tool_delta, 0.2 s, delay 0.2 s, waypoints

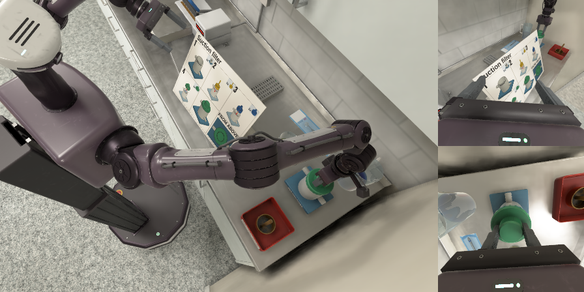R 387 765 237, 0 100 0, -89 0 -46, 49. L -128 588 692, 80 54 -28, -35 5 -93, 110. Base. Camera 900, 4 91 42, 100 -4 0

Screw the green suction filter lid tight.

R501500501500500603493 L500500500500500500500 B500500500
